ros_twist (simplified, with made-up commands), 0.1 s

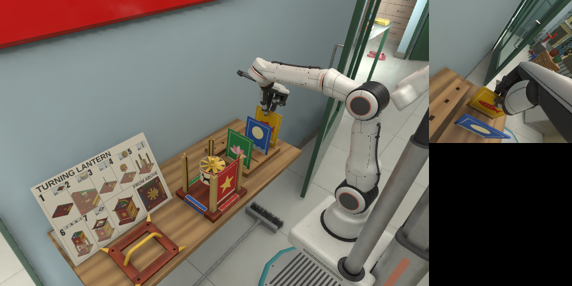R 586 -115 208, 1 -2 -100, 10 -100 2, 0, tips 21 55 176, 34 75 178, 9 75 177, -14 58 82, -30 58 75. Base. Camera -145 899 948, 58 -54 -61, -66 -75 3

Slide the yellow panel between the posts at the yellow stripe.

twist: {linear: {x: -0.003, y: 0.000, z: 0.029}, angular: {x: 0.00, y: 0.00, z: 0.00}}
gripper: {position: 0.000}
thumb: {thumb_x: 0.000, thumb_y: 0.000, thumb_z: 0.000}
index: {index_x: 0.000, index_y: 0.000, index_z: 0.000}
middle: {middle_x: 0.000, middle_y: 0.000, middle_z: 0.000}
ring: {ring_x: -0.001, ring_y: 0.003, ring_z: -0.009}
little: {little_x: 0.000, little_y: 0.000, little_z: 0.000}
cmd_vel: {linear: {x: 0.000, y: 0.000}, angular: {z: 0.00}}
